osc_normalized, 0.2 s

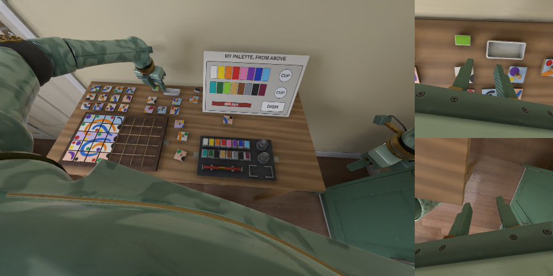R 420 -397 107, 0 -1 -100, 64 -77 1, 44. L 564 410 62, 21 0 -98, 4 -100 1, 38. Base. Camera 117 20 584, 44 15 -88, 31 -95 0

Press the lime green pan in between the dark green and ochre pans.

[0.000, 0.000, 0.000, 0.000, 0.000, 0.000, 0.20, 0.147, 0.219, -0.042, 0.014, -0.033, 0.196, 0.31, 0.000, 0.000, 0.000]
